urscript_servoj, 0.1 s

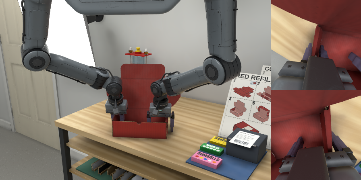R joints 2 12 -39 76 -11 -64 52, 368 -97 16, 14 0 -99, -4 -100 0, 93. L joints 16 24 -63 79 -22 -56 81, 387 102 30, 26 -1 -97, -4 -100 0, 28. Torso joints 685. Base. Camera -851 -106 588, 95 10 -30, 9 -100 -2
servoj([0.0286, 0.2009, -0.6760, 1.3330, -0.1879, -1.1127, 0.9022]) # right
rq_move(3) # right
servoj([0.2868, 0.4119, -1.0957, 1.3764, -0.3841, -0.9714, 1.4116]) # left
rq_move(180) # left
set_torso([0.685])
set_base([0.000, 0.000, 0.0000])

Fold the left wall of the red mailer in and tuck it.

servoj([0.0472, 0.2035, -0.7328, 1.2979, -0.1377, -1.1150, 0.9074]) # right
rq_move(1) # right
servoj([0.2847, 0.4030, -1.0920, 1.3421, -0.3916, -0.9543, 1.4064]) # left
rq_move(207) # left
set_torso([0.684])
set_base([0.000, 0.000, -0.0006])
